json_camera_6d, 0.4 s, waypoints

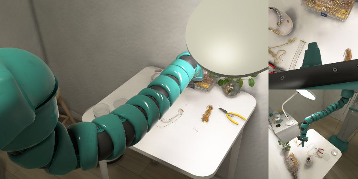R 233 -23 1308, 5 35 93, 100 -5 -3, 0. Camera 819, -6 -84 -54
{"arm": {"position": [0.233, -0.023, 1.308], "rotation": [-0.036, -0.934, 0.356, 0.998, -0.051, -0.032], "gripper": 0.000}}

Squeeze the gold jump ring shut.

{"arm": {"position": [0.237, 0.029, 1.342], "rotation": [-0.035, -0.934, 0.357, 0.998, -0.049, -0.031], "gripper": 0.000}}
